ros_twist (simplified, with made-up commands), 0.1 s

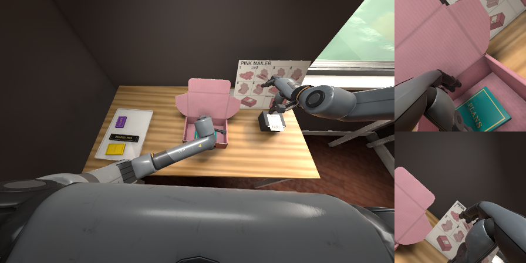R 505 -272 1137, 30 3 -95, 95 11 31, 96, tips 17 -13 122, 29 105 124, 6 107 124, -18 107 121. L 495 -33 878, -2 0 -100, -100 3 2, 96, tips 16 12 122, 29 -105 124, 6 -106 125, -18 -106 121. Base. Head 3 61. Camera 116 3 1541, 48 2 -88, 4 -100 0

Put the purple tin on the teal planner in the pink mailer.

right_twist: {linear: {x: 0.000, y: 0.000, z: 0.000}, angular: {x: 0.00, y: 0.00, z: 0.00}}
right_gripper: {position: 0.096}
right_thumb: {thumb_x: 0.000, thumb_y: 0.000, thumb_z: 0.000}
right_index: {index_x: 0.000, index_y: 0.000, index_z: 0.000}
right_middle: {middle_x: 0.000, middle_y: 0.000, middle_z: 0.000}
right_ring: {ring_x: 0.000, ring_y: 0.000, ring_z: 0.000}
left_twist: {linear: {x: 0.002, y: 0.000, z: 0.110}, angular: {x: 0.00, y: 0.00, z: 0.00}}
left_gripper: {position: 0.096}
left_thumb: {thumb_x: 0.004, thumb_y: 0.009, thumb_z: 0.000}
left_index: {index_x: 0.000, index_y: 0.000, index_z: 0.000}
left_middle: {middle_x: 0.000, middle_y: 0.000, middle_z: 0.000}
left_ring: {ring_x: 0.000, ring_y: 0.000, ring_z: 0.000}
cmd_vel: {linear: {x: 0.000, y: 0.000}, angular: {z: 0.00}}
head: {pan: 0.00, tilt: 0.00}
